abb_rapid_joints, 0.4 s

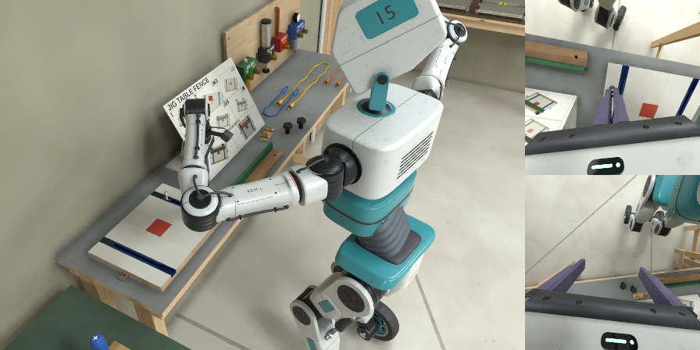R joints 155 68 -114 111 126 -116 46, 310 -340 292, -1 0 -100, 0 100 0, 128. L joints 87 67 -70 110 95 -106 77, 412 336 118, 1 0 -100, -56 83 -1, 6. Torso joints 328. Base. Camera -398 930 965, 53 -56 -63, -72 -69 0
T_ROB_R: MoveAbsJ [154.7,67.5,-114.3,110.5,126.3,-115.5,46.1], vmax, fine, tool0;
T_ROB_R: g_MoveTo 128.0;
T_ROB_L: MoveAbsJ [86.7,67.3,-70.2,110.3,94.6,-105.7,77.5], vmax, fine, tool0;
T_ROB_L: g_MoveTo 6.0;
Set_torso [328.1];
Set_base [0.0,0.0,0.0];

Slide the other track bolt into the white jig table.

T_ROB_R: MoveAbsJ [154.7,67.5,-114.2,110.5,126.3,-115.5,46.1], vmax, fine, tool0;
T_ROB_L: MoveAbsJ [84.2,84.5,-67.6,113.9,96.1,-105.4,57.6], vmax, fine, tool0;
T_ROB_L: g_MoveTo 0.0;
Set_base [0.1,-0.1,0.0];
